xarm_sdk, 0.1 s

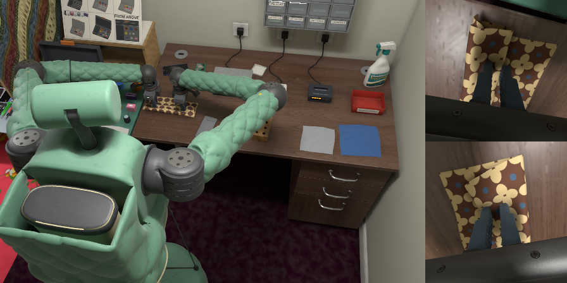R 750 -36 189, -1 0 -100, -100 0 1, 12. L 752 115 189, 0 -1 -100, 100 0 0, 12. Base. Camera -483 -491 1673, 57 15 -81, 19 -98 -5
right.set_servo_cartesian([749.8, -35.6, 188.6, 179.7, 0.0, -89.8])
right.set_gripper_position(95)
left.set_servo_cartesian([751.7, 115.2, 188.8, -179.8, 0.4, 90.2])
left.set_gripper_position(90)
base.move(0.0, 0.0, 0.0)

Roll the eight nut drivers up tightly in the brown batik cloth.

right.set_servo_cartesian([753.5, -35.1, 188.2, 179.8, -0.1, -89.8])
left.set_servo_cartesian([756.3, 115.1, 188.2, -179.8, 0.4, 90.2])
